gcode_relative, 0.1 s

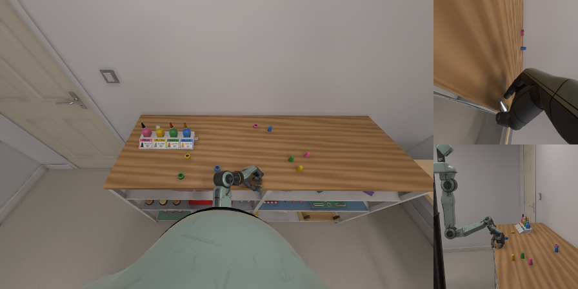R 460 -193 16, -23 -73 -64, 95 -31 0, 24, tips 19 27 149, 20 87 150, 8 52 89, -13 49 79. Base. Head 5 50. Camera 107 6 758, 64 5 -77, 8 -100 0

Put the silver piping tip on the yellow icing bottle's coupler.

G91 G1 X0.0 Y0.0 Z0.0 A0.0 B0.0 C0.0 S18.5
M100 (thumb) 0.0 3.0 0.0
M100 (index) 0.0 -3.0 0.0
